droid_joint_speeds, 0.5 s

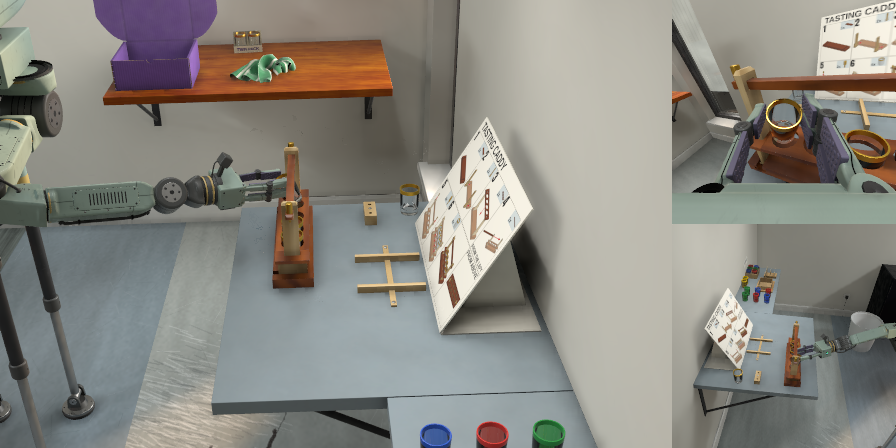R joints 95 85 -101 116 -136 -3 45, 793 -156 138, 91 41 -10, 39 -91 -15, 45. Torso joints 617. Base. Camera 906 -1774 942, 1 87 -49, 100 -2 -2

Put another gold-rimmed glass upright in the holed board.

[-0.23, 0.47, -0.03, 0.04, 0.15, 0.40, 0.04, 0.67, 0.000, 0.000, 0.000, 0.000]
